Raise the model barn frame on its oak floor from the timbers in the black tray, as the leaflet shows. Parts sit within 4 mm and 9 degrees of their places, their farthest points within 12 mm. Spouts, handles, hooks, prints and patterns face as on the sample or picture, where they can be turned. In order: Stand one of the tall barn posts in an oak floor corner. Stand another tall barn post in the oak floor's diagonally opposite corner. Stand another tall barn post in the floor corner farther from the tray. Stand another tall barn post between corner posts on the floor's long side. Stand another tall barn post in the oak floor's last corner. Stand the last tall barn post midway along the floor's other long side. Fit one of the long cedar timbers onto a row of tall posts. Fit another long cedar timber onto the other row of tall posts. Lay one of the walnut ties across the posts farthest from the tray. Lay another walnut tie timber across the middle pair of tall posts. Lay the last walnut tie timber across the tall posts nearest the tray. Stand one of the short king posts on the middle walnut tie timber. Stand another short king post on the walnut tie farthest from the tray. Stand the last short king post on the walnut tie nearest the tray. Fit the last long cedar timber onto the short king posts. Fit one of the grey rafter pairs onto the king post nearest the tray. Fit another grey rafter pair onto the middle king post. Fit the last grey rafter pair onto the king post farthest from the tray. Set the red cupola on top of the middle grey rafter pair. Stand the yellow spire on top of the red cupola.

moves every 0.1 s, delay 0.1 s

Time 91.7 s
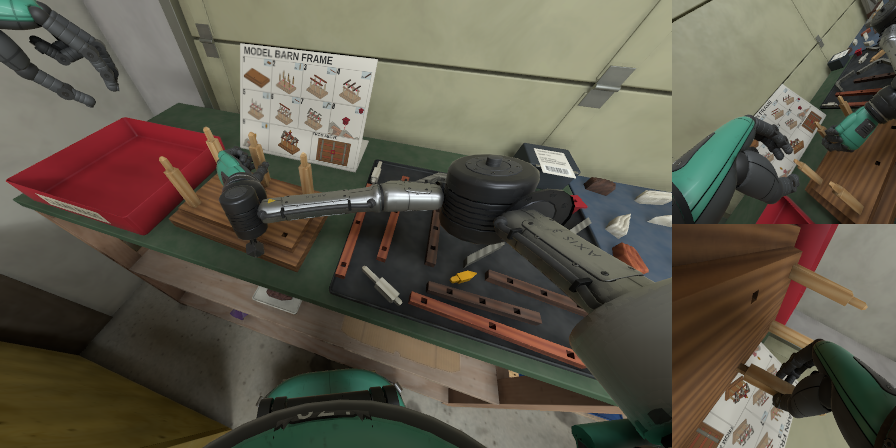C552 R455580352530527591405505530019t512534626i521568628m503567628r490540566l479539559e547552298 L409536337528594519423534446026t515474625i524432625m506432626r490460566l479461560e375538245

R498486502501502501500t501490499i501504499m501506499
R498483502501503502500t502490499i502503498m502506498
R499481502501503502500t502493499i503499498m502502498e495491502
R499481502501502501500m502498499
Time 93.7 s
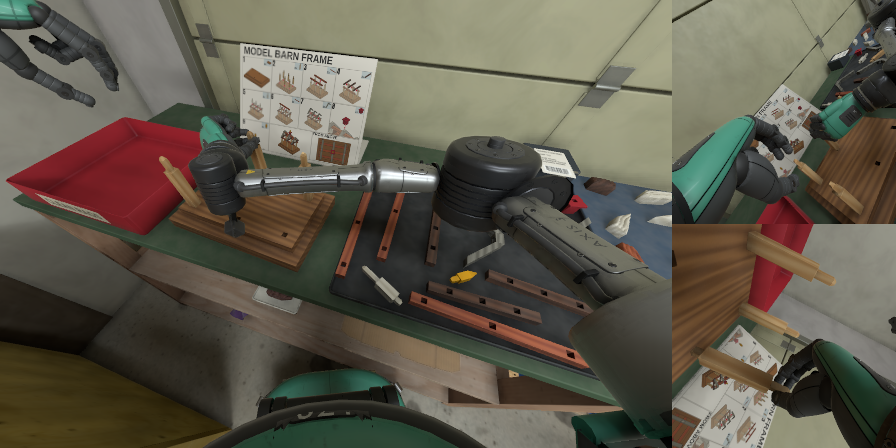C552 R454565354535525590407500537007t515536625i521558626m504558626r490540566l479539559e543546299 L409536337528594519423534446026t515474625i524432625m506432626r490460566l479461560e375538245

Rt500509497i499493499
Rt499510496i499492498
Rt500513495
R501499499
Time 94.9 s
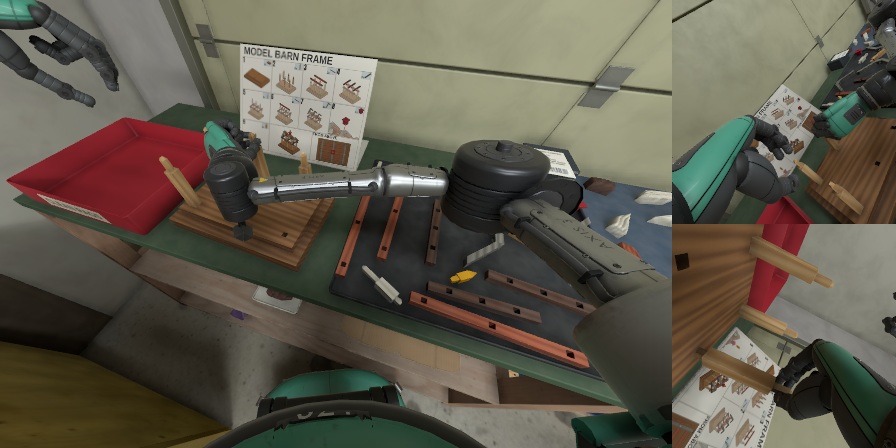C552 R455566353531524592406496533006t512536625i520557627m504558626r490540566l479539559e547547299 L409536337528594519423534446026t515474625i524432625m506432626r490460566l479461560e375538245

R500509500t504512498
R501511500t505516496i500494498m500498499
R501512500t506519494
R501512501
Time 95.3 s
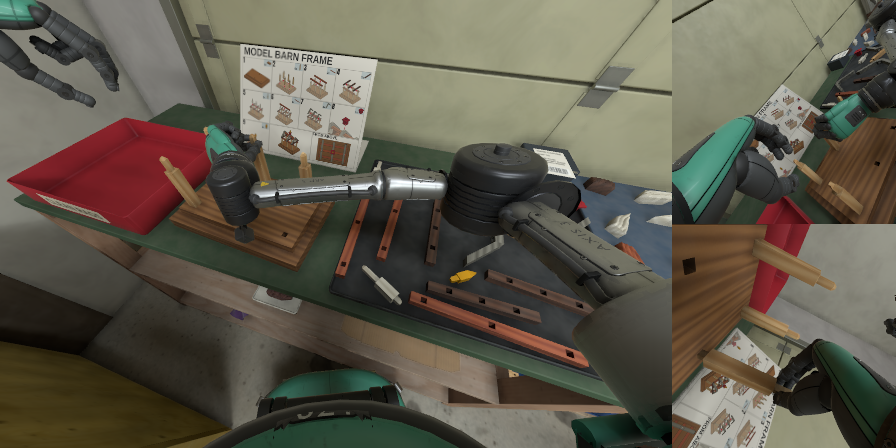C552 R455567353531523592405496532006t512537626i520557627m504558626r490540566l479539559e547548299 L409535337528594519423534446026t515474625i524432625m506432626r490460566l479461560e375538245

R500512502
R500512501
R500513500
R501513500
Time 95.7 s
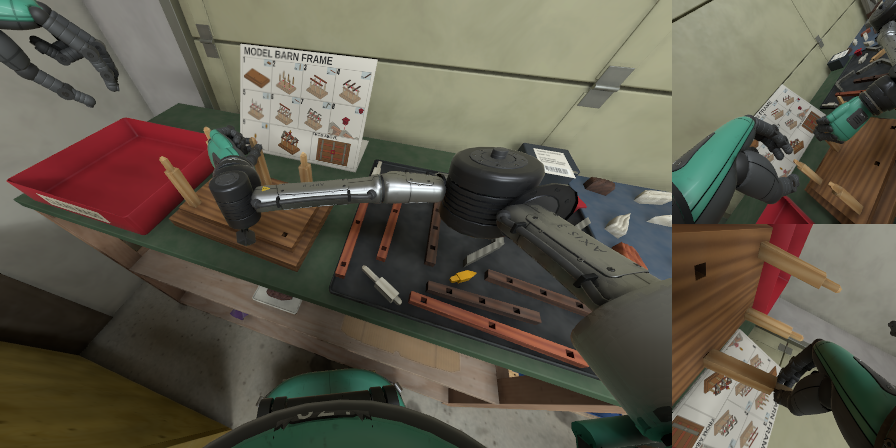C552 R455570353531523592406496532005t513539625i520558627m504559626r490540566l479539559e546549299 L409536337528594519423534446026t515474625i524432625m506432626r490460566l479461560e375538245

R501513501e500501500
R501514501
R500516501t503501498
R500518501
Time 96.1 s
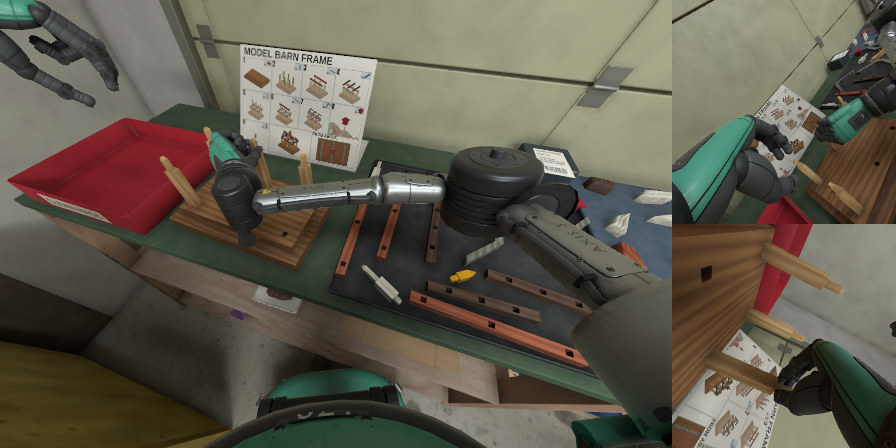C551 R455570353531522593406495532005t513539625i519559627m503560627r490540566l479539559e546549299 L409535337528594519423534446026t515474625i524432625m506432626r490460566l479461560e375539246

R500519501t503500498
R501501502498500499500t503505497
R501500501t504508498
Rt503511498
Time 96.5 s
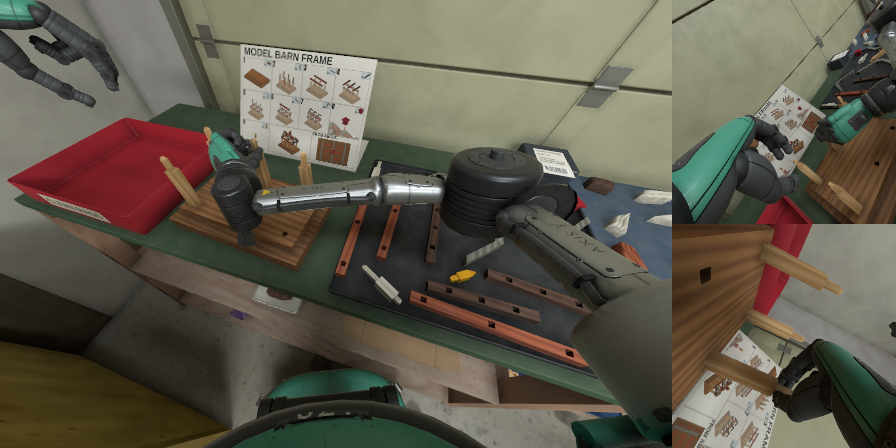C552 R455570353530523593405495532006t516536624i519557627m504558626r490540566l479539559e546549299 L409535337528594519423534446026t515474625i524432625m506432626r490460566l479461560e375538245

R500503500
hold
L500500500
R500503500498500499500t501505499i500496499m500498499
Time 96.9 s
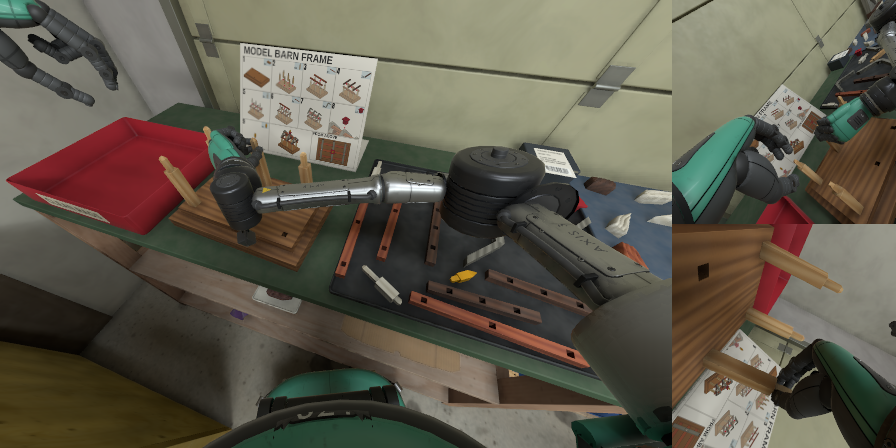C552 R455570353531523592406495532006t516537625i520557627m504558626r490540566l479539559e547549299 L409535337528594519423534446026t515474625i524432625m506432626r490460566l479461560e375538245

Rt500499500i500499500m500499500
Rt500499500i500501500m500501500
Rt500498500i500501500m500502500
Rt500498500i500502500m500502500
Rt500497500i499503500m500503500
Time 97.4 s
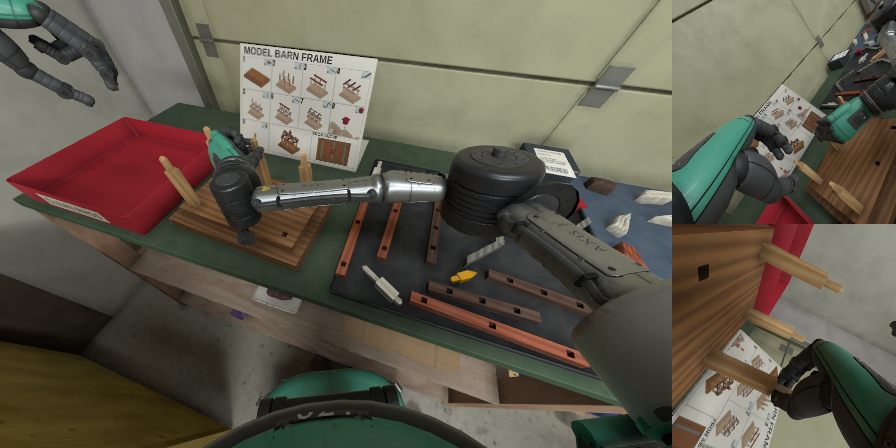C552 R455570353531524592406496533009t516535625i519558627m504560626r490540566l479539559e547549299 L409535337528594519423534446026t515474625i524432625m506432626r490460566l479461560e375538245

Rt500492500i501513500m500508500
Ri502513498m502507499
Rt499494499i505511497
Ri504501498
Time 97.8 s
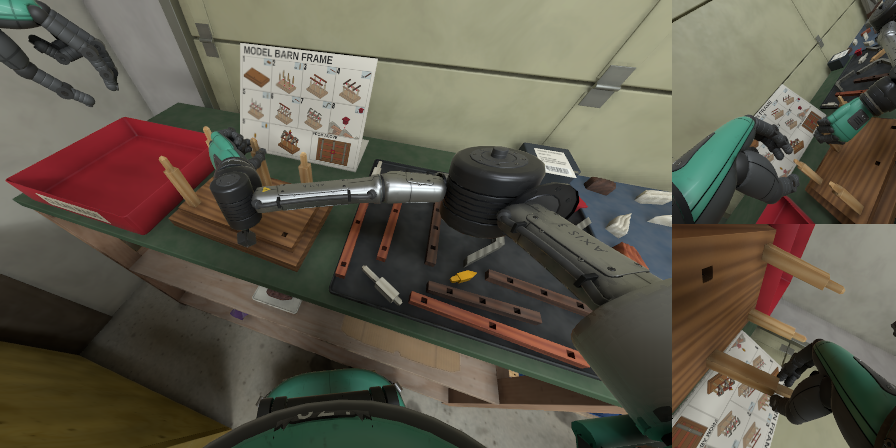C552 R455571353531524592406497533023t516529625i519568627m504566626r490540566l479539559e547549298 L409535337528594519423534446026t515474625i524432625m506432626r490460566l479461560e375538245

Rt499499500i503497500m501500500
hold
hold
Ri500499500
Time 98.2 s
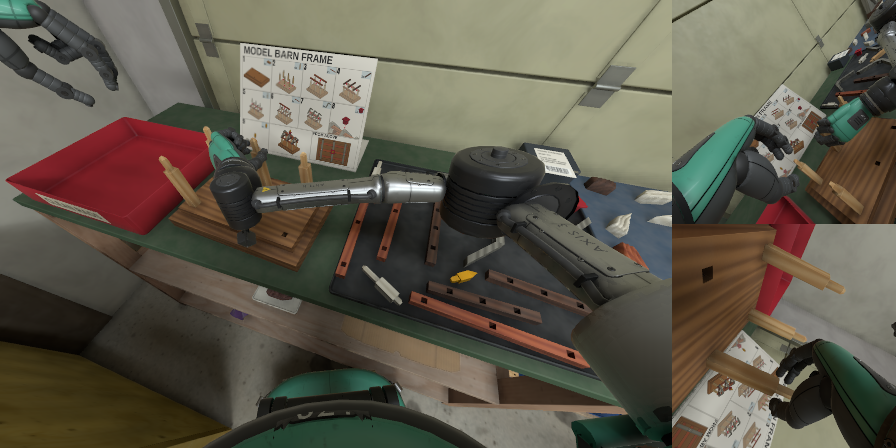C552 R455571353531524592405497533027t515526624i524569625m506568625r490540566l479539559e547549298 L409535337528594519423534446026t515474625i524432625m506432626r490460566l479461560e375538245

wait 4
R500496500
R501490500
R501481500
R500474499
